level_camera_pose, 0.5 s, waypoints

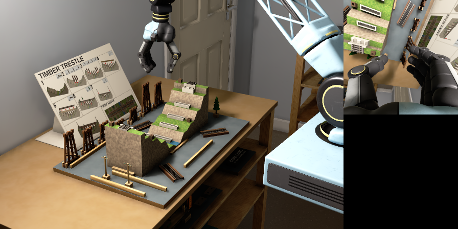R -54 613 1773, -6 100 2, -96 -6 28, 53, tips 0 -46 176, 30 29 178, 0 29 178, -30 29 178. Base. Camera 834, 0 42 91, 100 1 0
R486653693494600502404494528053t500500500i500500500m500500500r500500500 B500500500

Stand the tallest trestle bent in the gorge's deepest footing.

R474664697493600504414491551022t500522500i500489500m500489500r500489500
